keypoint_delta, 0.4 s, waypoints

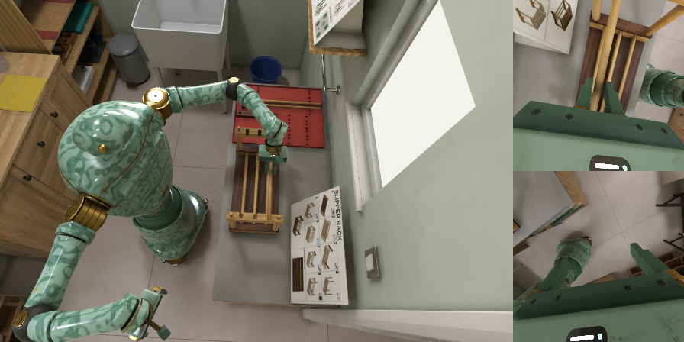R -278 987 -11, 0 100 0, -35 0 -94, 110. L 96 1084 513, -2 93 -37, -100 0 5, 21. Base. Camera 1297, 3 90 43, 100 -3 0

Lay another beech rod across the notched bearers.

R500500501499500498499499498 L500475500500500500500500500 B500499500
